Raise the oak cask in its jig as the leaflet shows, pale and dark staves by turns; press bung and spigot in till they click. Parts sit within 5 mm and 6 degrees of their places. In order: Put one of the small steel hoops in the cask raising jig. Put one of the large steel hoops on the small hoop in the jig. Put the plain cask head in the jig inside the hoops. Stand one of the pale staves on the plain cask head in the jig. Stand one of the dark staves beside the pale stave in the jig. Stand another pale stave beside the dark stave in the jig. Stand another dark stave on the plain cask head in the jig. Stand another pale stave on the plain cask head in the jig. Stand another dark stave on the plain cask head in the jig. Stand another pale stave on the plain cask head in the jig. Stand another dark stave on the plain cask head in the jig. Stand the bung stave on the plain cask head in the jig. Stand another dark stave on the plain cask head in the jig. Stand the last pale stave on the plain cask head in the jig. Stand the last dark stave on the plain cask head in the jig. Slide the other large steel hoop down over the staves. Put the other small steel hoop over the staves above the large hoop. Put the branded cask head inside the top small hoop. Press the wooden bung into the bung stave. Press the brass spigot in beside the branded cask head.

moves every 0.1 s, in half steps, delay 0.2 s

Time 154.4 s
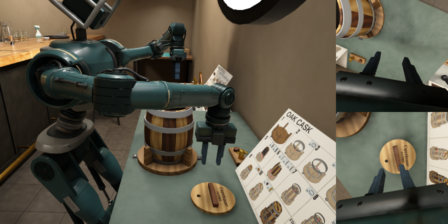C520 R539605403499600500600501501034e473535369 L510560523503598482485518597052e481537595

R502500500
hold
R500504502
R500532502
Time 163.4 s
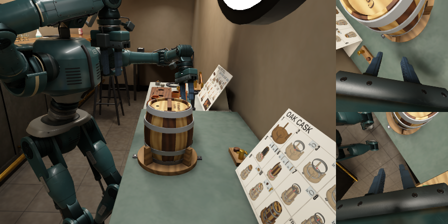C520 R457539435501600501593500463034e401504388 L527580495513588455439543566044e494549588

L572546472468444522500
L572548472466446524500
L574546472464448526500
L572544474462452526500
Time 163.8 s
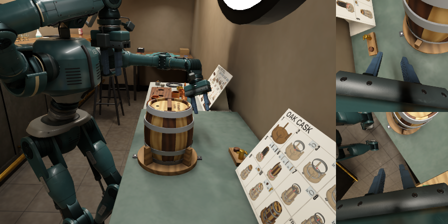C520 R457539435501600501593500463034e401504388 L546592489523578442410540517044e495554585

L574546472462450526500
L572544472464450526500
L572544474464452526500
L564538478468458522500e504528462
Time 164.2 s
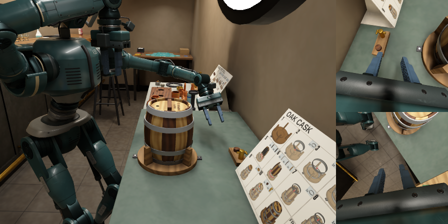C520 R457539435501600501593500463034e401504388 L562602483532566432405519474044e496563578

L548528484474466516500
L528514490486480508500
hold
hold
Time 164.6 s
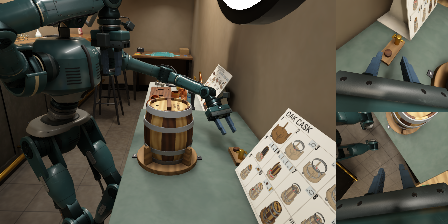C520 R457539435501600501593500463034e401504388 L573608480541557429413501450044e497568572

L498498500500500500500
hold
L502504498
L508524490
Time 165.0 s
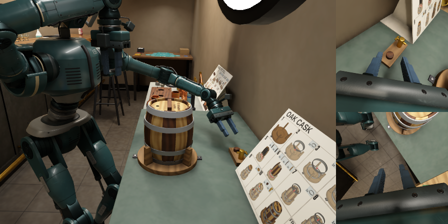C520 R457539435501600501593500463034e401504388 L573608480542557429414500449044e497568572

L512546480498500500500
L514550474
L516540472
L516532470
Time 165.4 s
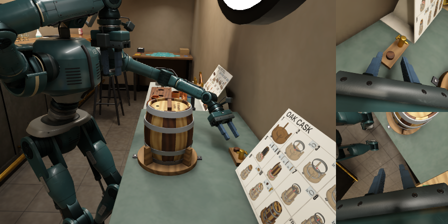C520 R457539435501600501593500463034e401504388 L575615477542557429414500449044e497572565

L516524472
L512514482500500500500
L504506492500500500460
L502502498500500500460
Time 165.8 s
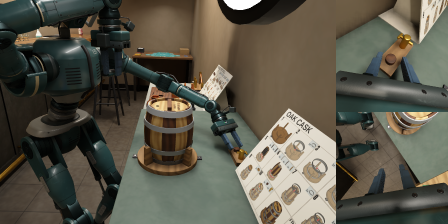C520 R457539435501600501593500462034e401504388 L579621471542556429414500449044e497575555

L500500500500500500460
L500500500
hold
hold
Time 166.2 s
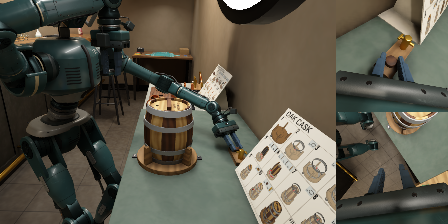C520 R457539435501600501593500463034e401504388 L579621471541556429414500450024e497576554

L498494500
L492470502502502498500
L482446510508506494500
L448454526520514486500
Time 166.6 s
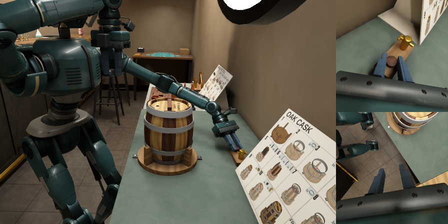C520 R457539435500600501593500463034e401504388 L578619471542557429413501450024e498574556

L414472540532524476500e495454596
L396482549538530472500e487454596
L390482551540532472500e482460586
L390482549540532472500e480464572
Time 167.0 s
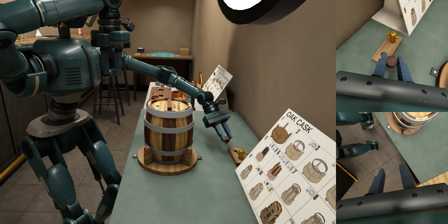C520 R457539435500600501593500463034e401504388 L562611479541565436409524467024e497565575

L390482551540532470500
L390480551542532470500
L392480549542530470500
L394480545542532470500
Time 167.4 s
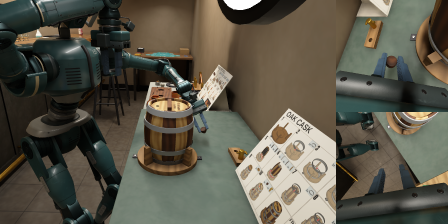C520 R457539435500600501593500463034e401504388 L534606491544574450415552504024e492558590

L390480539544534470500e492480518
L386482519546536474500e512490486
L388486495548538476500e534508446
L392490467548540480500e555516396
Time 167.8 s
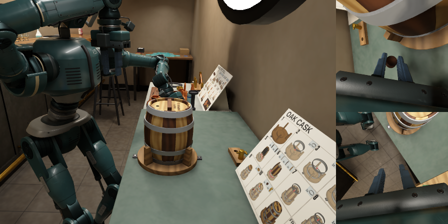C520 R457539435501600501593500463034e401504388 L512603497549578461431561538024e490554593

L398492445548538484500e563518346
L402494433548538486500e553516318
L402494427548538486500e531508300
L406494419544540486500e505500302
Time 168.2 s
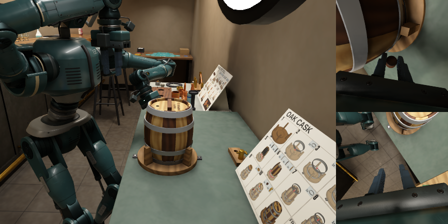C520 R457539436500600500593500463034e401504388 L487601486550584479458545579024e502558563

L406494419542540488500e481466306
L406494423546538488500e463422312
L416492428546536488500e441396330
L454494444536528490500e447410392
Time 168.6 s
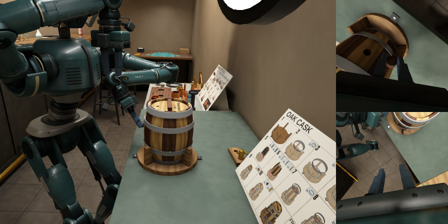C520 R457539435500600500593500463034e401504388 L467599469555583494487516598024e499550520

L494496462524520494500e466438450
L510498482e492470490
L506498494502504502500e498490500
Le500496502
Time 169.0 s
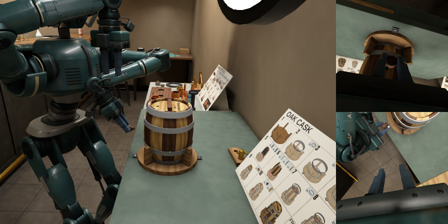C520 R457539435500600501593500463034e401504388 L465599462558582500499501600024e491536505

Re496496502
hold
hold
hold
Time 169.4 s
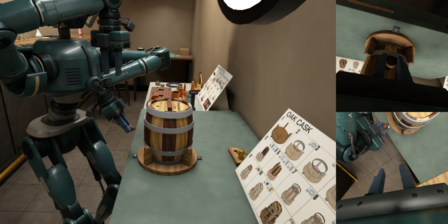C520 R457539435501600501593500463034e401503388 L465598462557582499500501600024e492535505

hold
L518504498500496498500e502490504
L536508494500494498500e504476510
L540506496e510480518
L534500500e512492520
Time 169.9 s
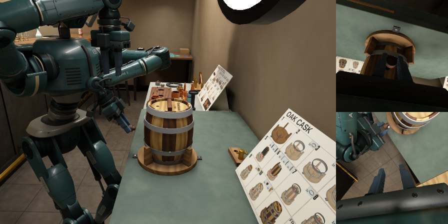C520 R457539435501600501593500463034e401503388 L467599461558582500498501600024e492532506

L528498500e510492518
L524498500
L514498500
hold
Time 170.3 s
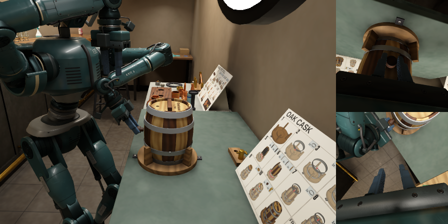C520 R457539435500600501593500462034e401503388 L474599461558582501497501600024e494531510

hold
L514498500
L520498500496498498500
L522498498478498498500
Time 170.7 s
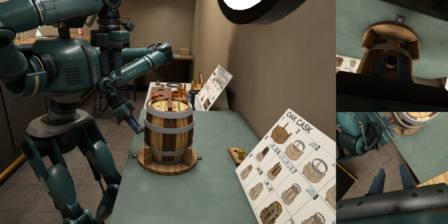C520 R456539435501600501593500462034e401503388 L475599461557582500497501600024e494531511

L522498498458500496500
L522498496444498494500
L522498496440496496500
L522500496448498496500
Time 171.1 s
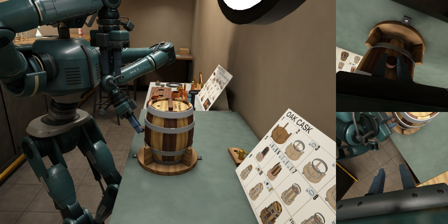C520 R456539435501600501593500463034e401503388 L476599461557579479498528596024e499532519

L522500498462496496500e516532540
L522500498480496498500
L522500498496496498500
L524502500520494496500
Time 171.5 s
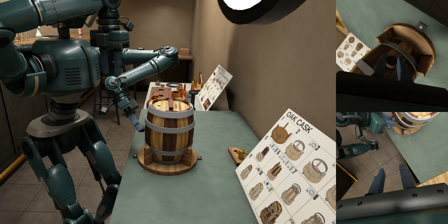C520 R456539435501600501593500462034e401503388 L476599461557570457499553585024e502537527

L526502500542494496500
L528502500556496496500e480468454
L526502500558498496500
L526500500548498496500
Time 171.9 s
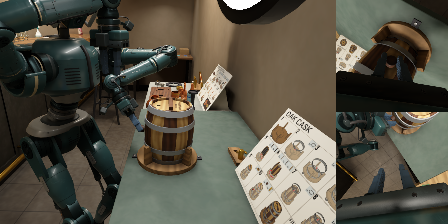C520 R456539435501600501593499463034e401503388 L477599461556581482497523597024e500533521

L524500500536500496500
L522500498520500496500
hold
L512502496
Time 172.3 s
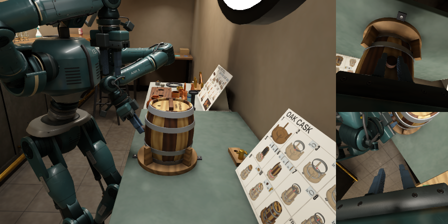C520 R456539435501600501593500463034e401503388 L477599462555583500497501600024e496531514

L504502496
L494504498
L488504498
L488502498
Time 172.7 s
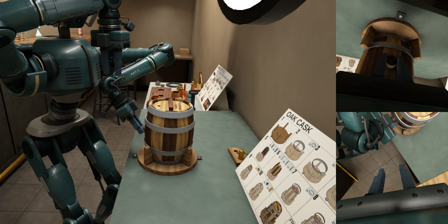C520 R457539435500600501593500463034e401503388 L477599461557582501497501600024e495532512

hold
hold
L496502500
L498502500500502500520
hold
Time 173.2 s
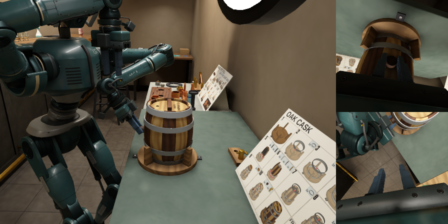C520 R457539435500600501593500463034e401503388 L476599461558582501496501600024e495532511

L500500500
hold
L498494500500500502500
L486472500500500508500
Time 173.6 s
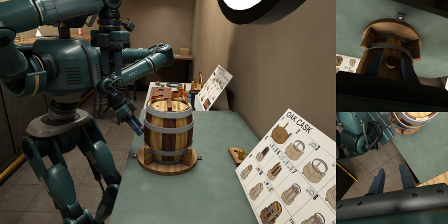C520 R457539435501600501593500463034e401503388 L476600461558581501497501600044e495532511

L476446500500500516500e504472516
L482432500500500534500e516472542
L492430500500500550500
L500438500498500548500
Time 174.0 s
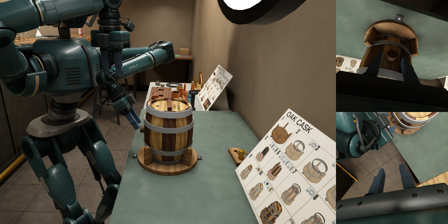C520 R457539435501600501593500463034e401503388 L472587461541591500497501600044e497528516

L502454500498500536500
L500476500500500520500
hold
L500500500
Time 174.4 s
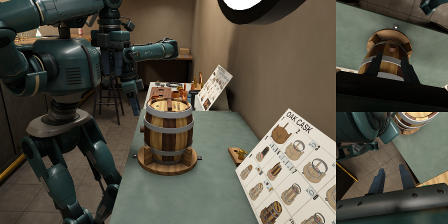C520 R457539435501600501593500463034e401503388 L472579461519598499497502600044e501528526

L500500500500500500500
R496500494 L500494500
R478500462 L500468500
R460500430 L500436498
R454500422 L500412498e484436506
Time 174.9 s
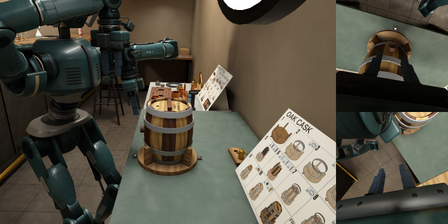C520 R456539434500600500593500463034e398504386 L472578462519598499498501600044e500526526

R460500432e438516476 L500400500e476416510
R476500460e460504488 L500412502e472420512
R492500488e486498498 L500434502e478442508
L502466500e488472504
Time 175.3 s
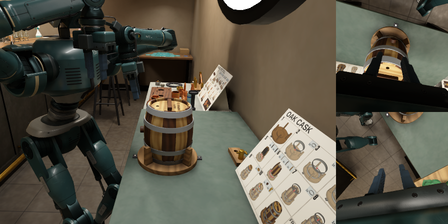C520 R447539418501600501593500463034e386508380 L472556461519598499498502600044e496511528

hold
L500500500
hold
B501500499
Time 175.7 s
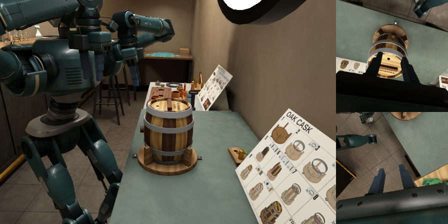C520 R447539418500600501593500463034e386508380 L472552462519598499498502600044e494507529

B510501493
B525502482
B539503472
B547504466
B547504466
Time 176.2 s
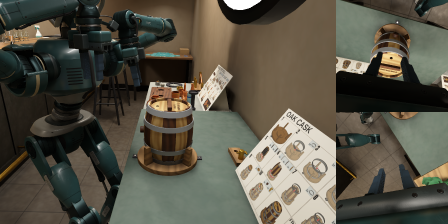C520 R451539411501600500591499458034e388508376 L479551454519598498503502600044e504507520

B538503471
B523502482
hold
hold
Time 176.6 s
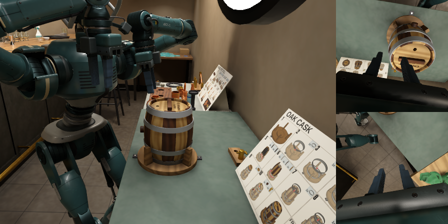C520 R459539399500600501587500451034e393508370 L489552439519598497511501599044e520507502

hold
hold
hold
hold
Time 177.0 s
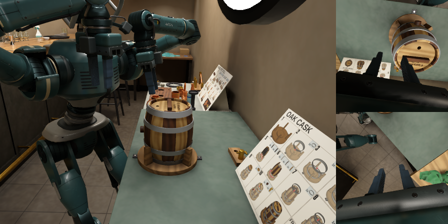C520 R458539399501600501587500450034e392508370 L489552439519598496511502599044e520507503

hold
L540512508500498502496
L582526516500498504500
L608536521500498506500
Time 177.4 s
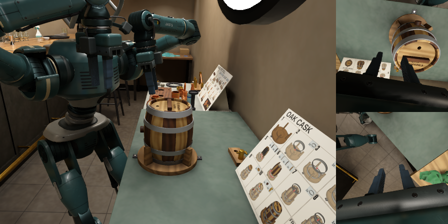C520 R458539399501600501587500450034e392508370 L492552439519598496511502599042e522509505

L616538523502496506500
L618540523502496506500
L618542523500496506500
L616550523500496506500e518538544
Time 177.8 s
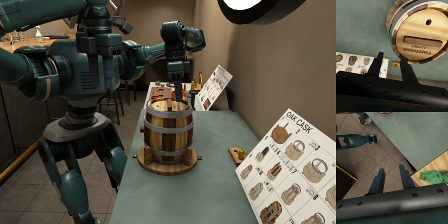C520 R458539399501600501587500450034e392508370 L521562445513599497508502600040e529518517

L612560523502496506500e512532532
L606572521502496506500
L602578521502496506500
L598582521502496506500
